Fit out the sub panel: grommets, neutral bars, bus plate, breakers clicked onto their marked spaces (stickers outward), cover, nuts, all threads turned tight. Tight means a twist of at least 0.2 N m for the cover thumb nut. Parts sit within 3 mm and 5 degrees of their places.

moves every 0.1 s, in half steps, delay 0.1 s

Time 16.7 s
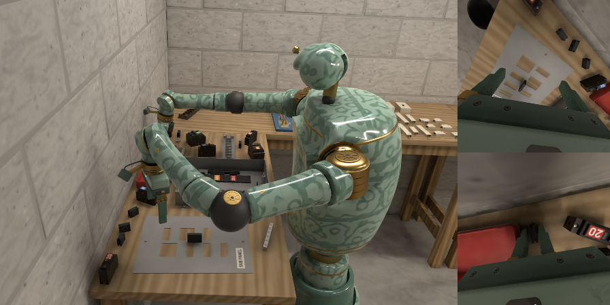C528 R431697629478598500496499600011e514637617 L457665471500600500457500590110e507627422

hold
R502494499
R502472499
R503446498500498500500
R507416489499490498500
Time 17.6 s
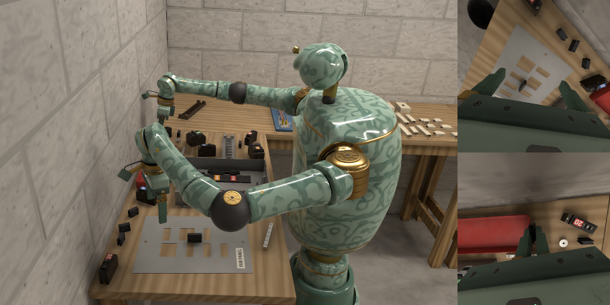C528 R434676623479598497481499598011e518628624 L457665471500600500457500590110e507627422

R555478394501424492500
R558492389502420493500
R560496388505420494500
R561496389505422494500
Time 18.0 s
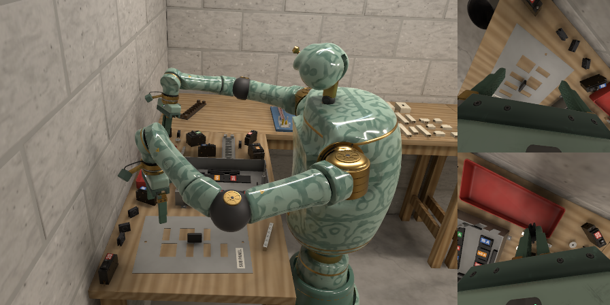C528 R445669601488599491433499574011e520625628 L457665471500600500457500590110e507627422

R560496391505422494500
R554496400505426496500
R547498410506434498500
R537510431503450498500
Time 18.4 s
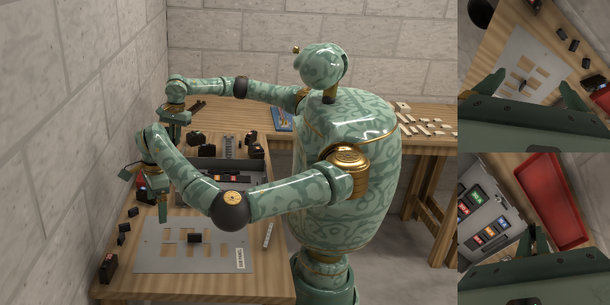C528 R457668578497600491404499526011e518624625 L457665471500600500457500590110e507627422

R523526457502470499500
R513540480500486500500
R505548494500494500500
R502534499
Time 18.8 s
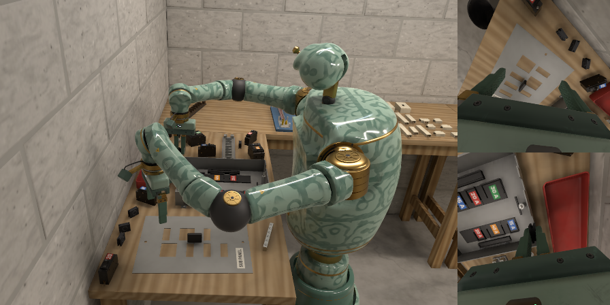C528 R463674568500600493400500500011e515626622 L457665471500600500457500590110e507627422

R500516500
hold
R501502502
hold
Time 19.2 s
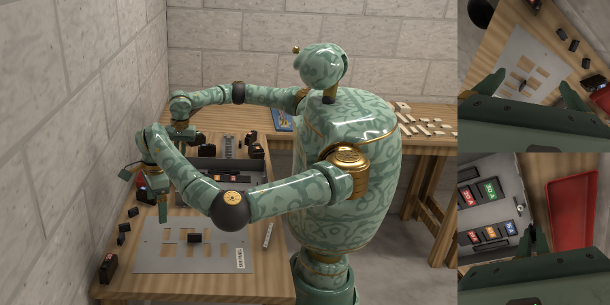C528 R463679568500600493400500499011e516628621 L457665471500600500457500590110e507627422

hold
hold
R502500499
R503506500
R503510500
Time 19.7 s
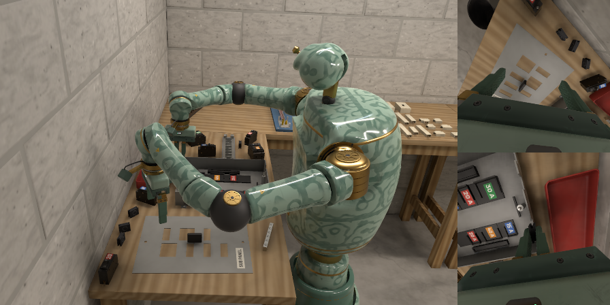C528 R463679568500600493400500500011e516628622 L457665471500600500457500590110e507627422

R503510500
R503508500499498498500
R504510502
R503510500
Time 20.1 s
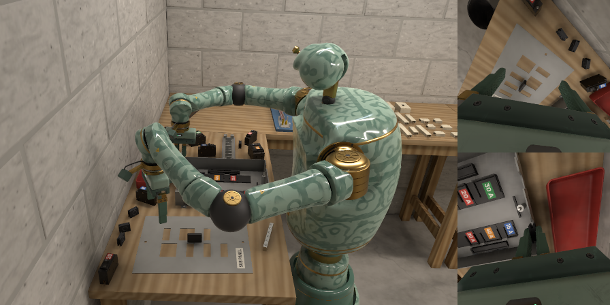C528 R463682568501600492400501499011e516630622 L457665471500600500457500590110e507627422

R503510498498500501500
R501508494
R501508494
R502508493
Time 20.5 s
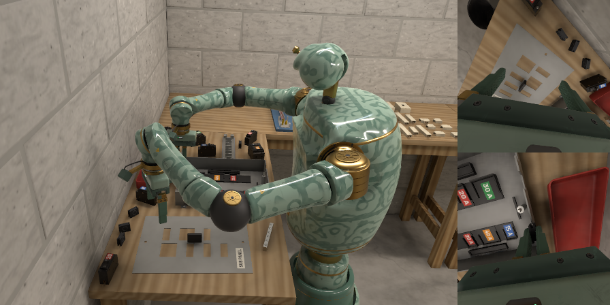C528 R464684567500600491400500499011e516631622 L457665471500600500457500590110e507627422

R502508496
R502510499494500499500
R500510500487500500500
R501510502487500500500
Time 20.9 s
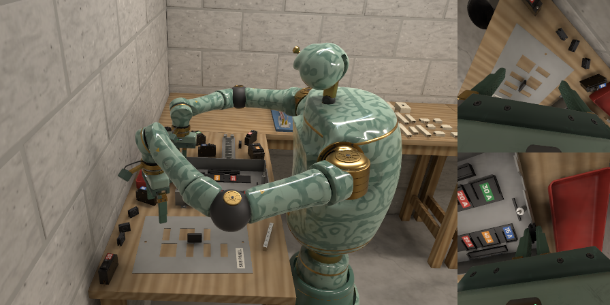C528 R464686567501599488400500499011e517633622 L457665471500600500457500590110e507627422

R501510502490500500500
R501508502493500501500
R501510502494500499500
R501510502493500501500
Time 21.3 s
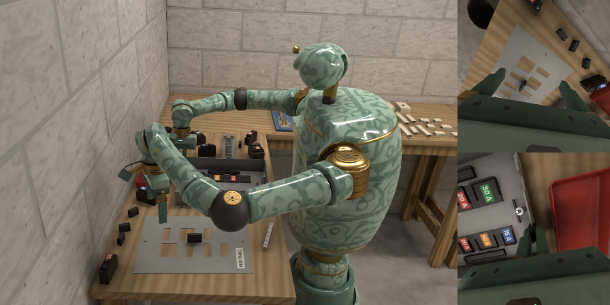C528 R464688567501598481400500499011e519636624 L457665471500600500457500590110e507627422

R501508502493500501500
R501508502
R501508502
R501506502
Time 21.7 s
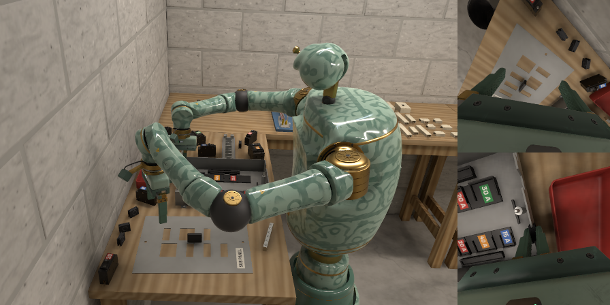C528 R464690567500597477400500499011e520637625 L457665471500600500457500590110e507627422

hold
hold
R500500500500500500500
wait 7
R500500500500500500513
R501502502
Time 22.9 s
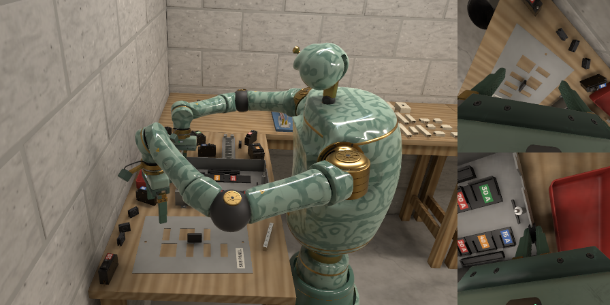C528 R464690567500597477400500499011e520637625 L457665471500600500457500590110e507627422

R501506502
hold
hold
hold
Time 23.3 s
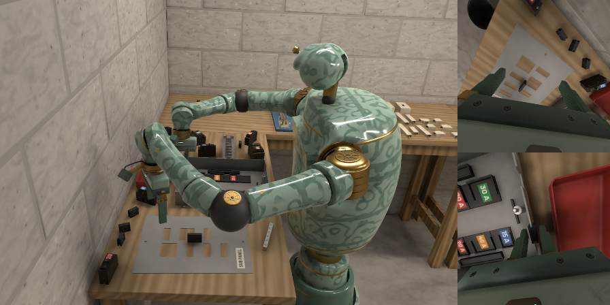C528 R464691567500597477400500499024e520638625 L457665471500600500457500590110e507627422

R502494499
R502478499
R500456500
R497436492500502500500
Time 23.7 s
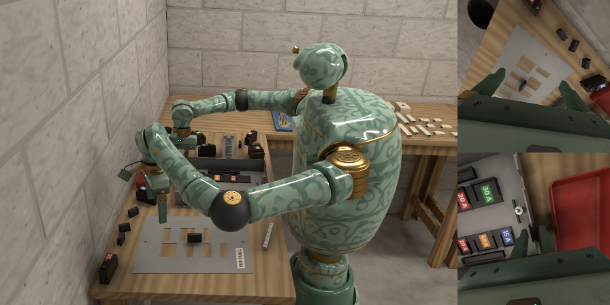C528 R464688567500597477400500499024e520637625 L457665471500600500457500590110e507627422

R493424481499506498500
R480434458497514500500
R467456434496524501500
R457478415493530501500
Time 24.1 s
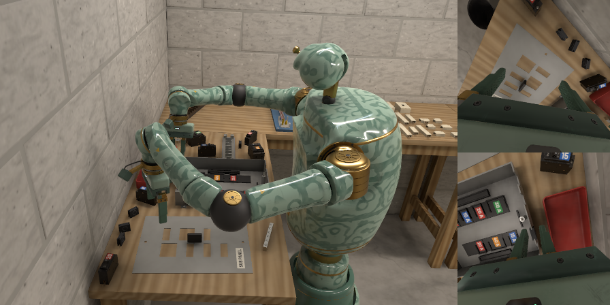C528 R460674561498597476400500507024e516631622 L457665471500600500457500590110e507627422

R448490404493536501500
R445496396491538502500
R445496396491538505500
R446498398492538506500
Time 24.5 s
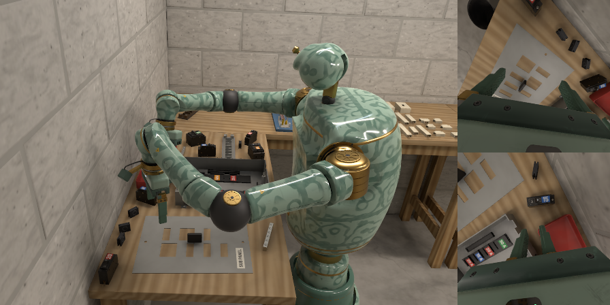C528 R449672540491596472405501533024e507631606 L457665471500600500457500590110e507627422

R446496398494538505500
R449496405494534505500
R452498416494530505500
R464504434494524505500
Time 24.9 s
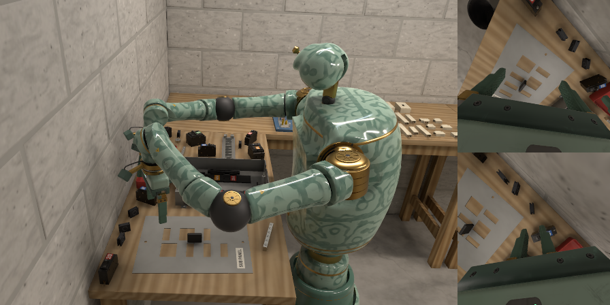C528 R437671518481594471417501556024e501631584 L457665471500600500457500590110e507627422

R477512454496518505500
R486524475498512504500
R491534489
R496530498
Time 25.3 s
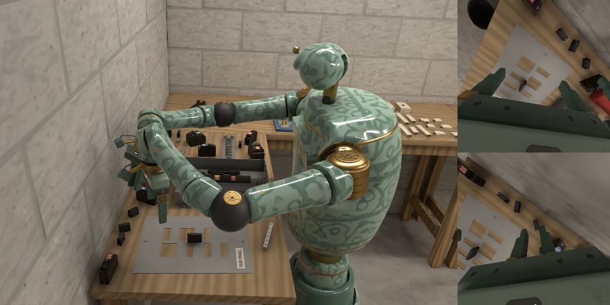C528 R432675510476593472425501566024e501632571 L457665471500600500457500590110e507627422

R500516500
R501506502
hold
hold
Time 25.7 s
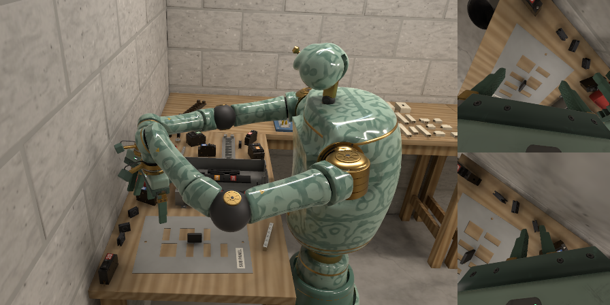C528 R431678510476593472425500566024e501634570 L457665471500600500457500590110e507627422

R500524500501500502507
R500550500
R501564502501498502500
R501566502
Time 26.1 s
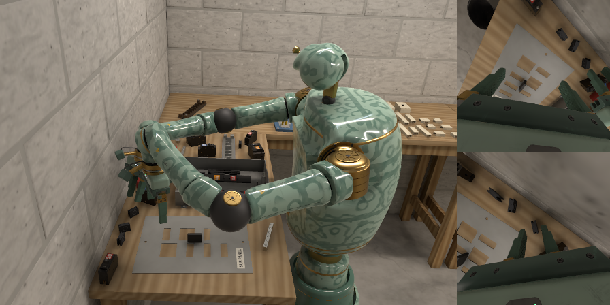C528 R431685509475593472425500566031e502637569 L457665471500600500457500590110e507627422

R501558502
R500544500
R502522499
hold
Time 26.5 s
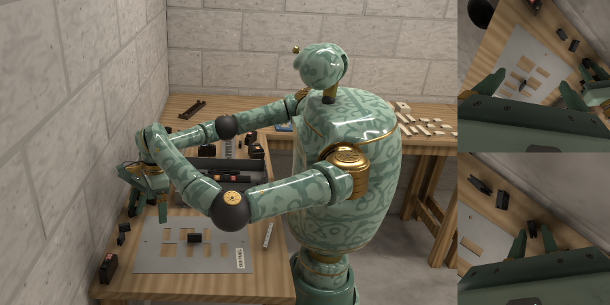C528 R431697510475593472424499565031e504643567 L457665471500600500457500590110e507627422

hold
hold
hold
R500498500500500500469
hold
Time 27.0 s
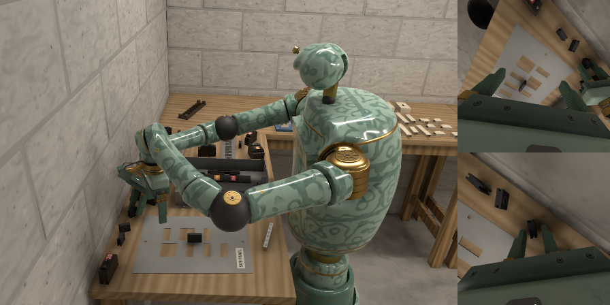C528 R431697510475593472424499565031e504643567 L457665471500600500457500590110e507627422

hold
hold
R503488500
R506466501
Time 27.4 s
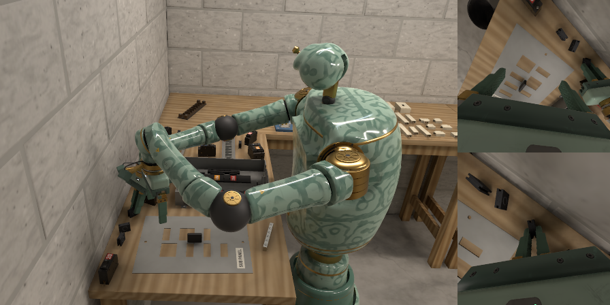C528 R431697510475593472424499565011e504643567 L457665471500600500457500590110e507627422

R511444504500498500500
R515428506500496500500
R514428512500494497500
R512442516500490497500
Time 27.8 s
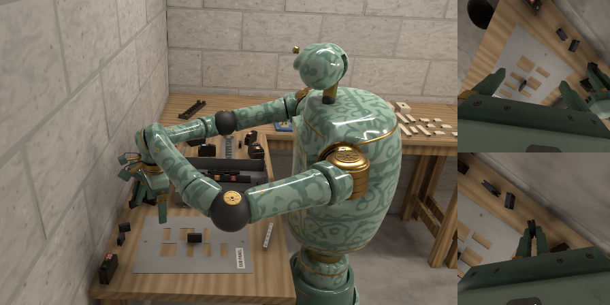C528 R433686510475593472423499564011e502639572 L457665471500600500457500590110e507627422

R516452521502488499500
R525454529503484498500
R538458546505474496500
R557468567506462495500
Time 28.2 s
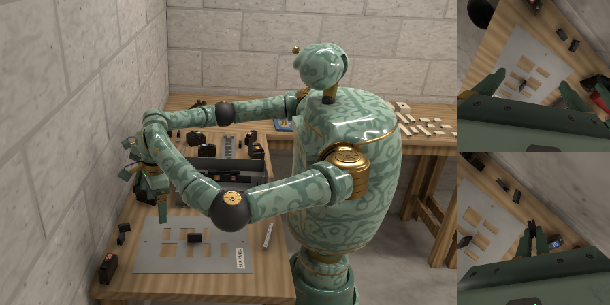C528 R437675515479593471418499557011e501633580 L457665471500600501457500590110e507627422

R570478585508454494500
R577486592508448494500
R576492588509450495500
R570496580509456495500
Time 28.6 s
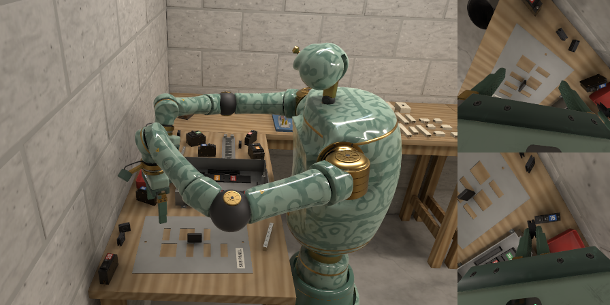C528 R451670532491595471404499527011e505631600 L457665471500600501457500590110e507627422

R556506563508464497500
R539524543506476498500
R521538524504486499500
R507546509502494499500
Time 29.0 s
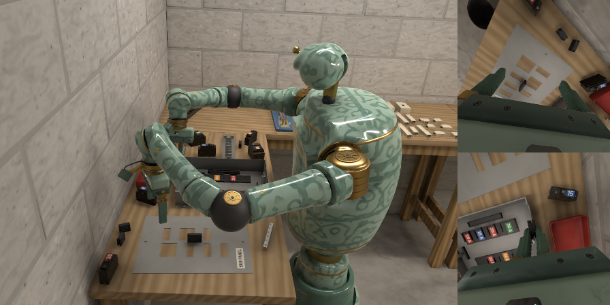C528 R463672546500597476400500501011e510630613 L457665471500600500457500590110e507627422

R501540502
R500522500
R500508500
R503504500
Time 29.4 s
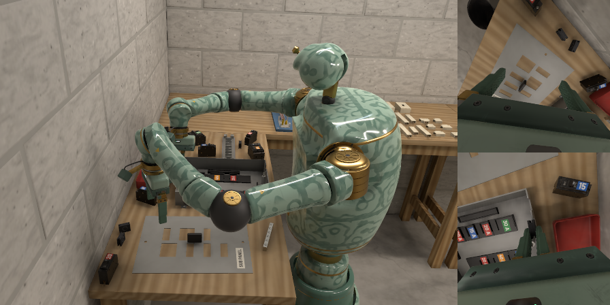C528 R464680547501597476400501498011e511634614 L457665471500600500457500590110e507627422

hold
hold
R500498500
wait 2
R500502500
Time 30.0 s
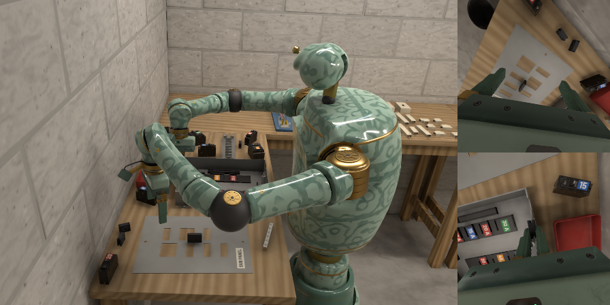C528 R464680547501597476400501499011e512634614 L457665471500600500457500590110e507627422

R498506501500500503500
R498508501
R499508498500500503500
R502510496
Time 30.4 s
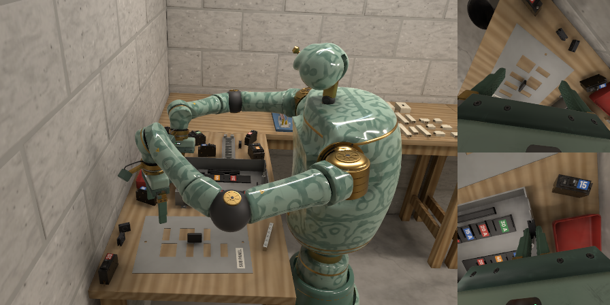C528 R464682547500597476400499499011e512635614 L457665471500600500457500590110e507627422

R502510493
R501508494
R501508494
R500508497496500501500
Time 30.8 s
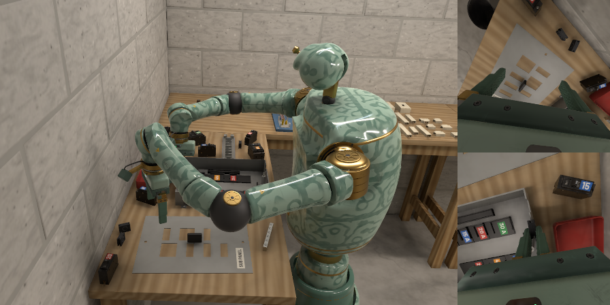C528 R464684546499597476400499499011e512636613 L457665471500600500457500590110e507627422

R500510500490500500500
R501512502490500500500
R500510503490500500500
R501508502492500499500
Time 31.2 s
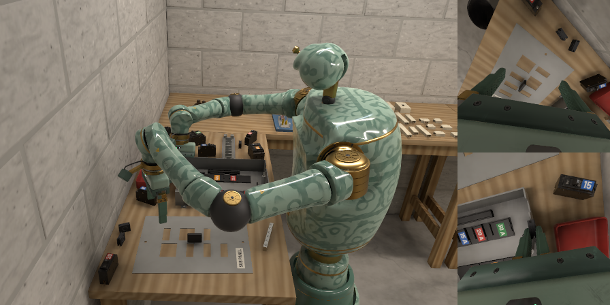C528 R464686546499595470400499499011e513639615 L457665471500600500457500590110e507627422

R501508502493500501500
R500510503493502501500
R500510503493502501500
R500510503496500501500
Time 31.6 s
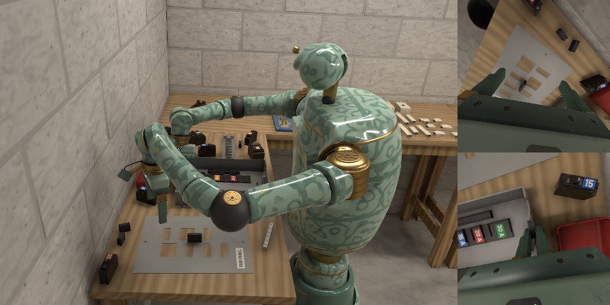C528 R464688546499593464400499499011e515642617 L457665471500600500457500590110e507627422

R500512503
R500510503
hold
R501504502
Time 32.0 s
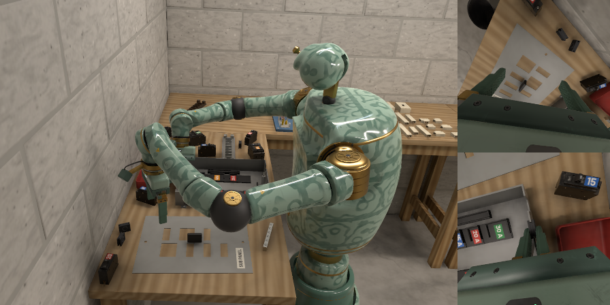C528 R464690546499593462400498499011e516643617 L457665471500600500457500590110e507627422

hold
hold
R500500500500500500500
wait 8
R501502502500500500513 L480500513495500506460
L455502527491500515460
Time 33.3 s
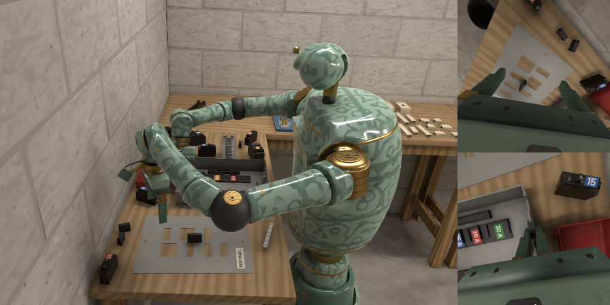C528 R464690546499593462400498499011e516643617 L456665471499600500457500590110e507627422

R500502503 L429504542488500524460
R500494500 L411504551486500531460
R502472499 L406506555484500535466
R501446502 L414508552484500532500
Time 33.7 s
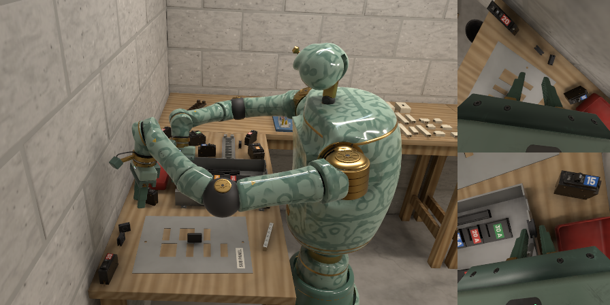C528 R464689546499593462400499499024e516643617 L440666481482598491457500590031e503628436

R499416506502494499500 L438520538488500524500
R499396511503486500500 L463532524493500518500
R498394527504464502500 L480544510
R496410546507444502500 L490546503
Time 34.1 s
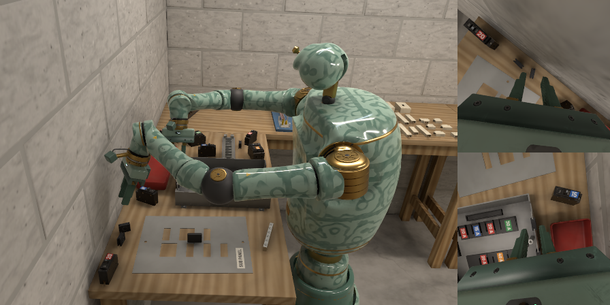C528 R463671549502593464401498490024e514634618 L428672488467593484457500590031e501630451

R491444560508432501500 L496532501500502503500
R489478564510426503500 L498516501
R487494565509422505500 L500506500
R487498568509420508500
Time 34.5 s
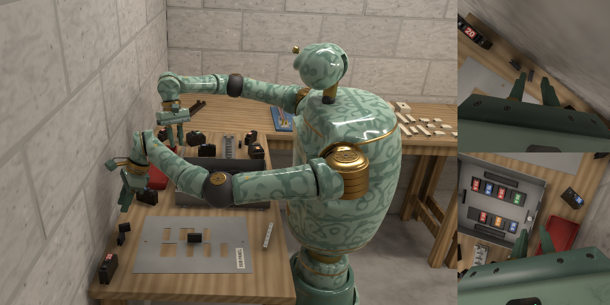C528 R461661562517595475419499442024e512619616 L427678488466593484457500590031e501633452

R487500568507422509500
R487500568507422509500
R487500568506422511500
R489500567504422512500
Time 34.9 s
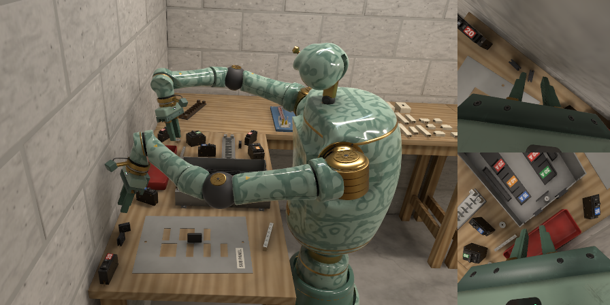C528 R458661577521597491465499406024e511611614 L427678488466593484457500590031e501633452

R490500566501422512500
R490500566501422512500
R487500565500424510500
R483498563499424511500
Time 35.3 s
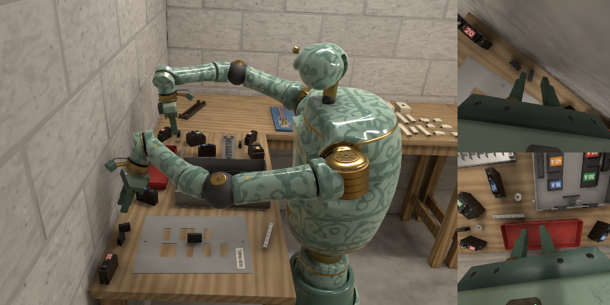C528 R455661591515599502523499403024e514607618 L427678488466593484457500590031e501633452

R478498563496422511500
R472500562495422509500
R471500560495424509500
R474500558493426508500
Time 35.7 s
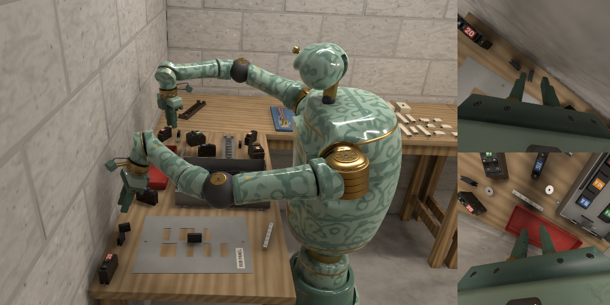C528 R450661605506600504573499431024e517605622 L427678488466593484457500590031e501633452

R480500553494434505500
R486502544495442504500
R490514530497460502500
R495524516497476502500
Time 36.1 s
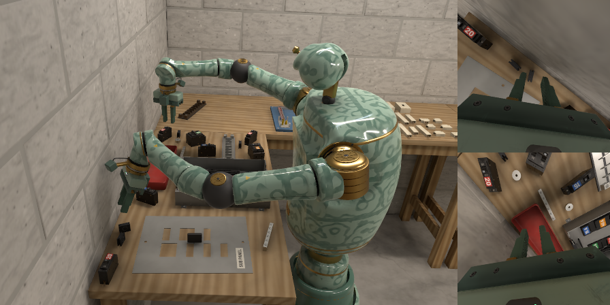C528 R446662616501600501596499472024e518606623 L427678488466593484457500590031e501633452

R498518507
R501504502
hold
hold
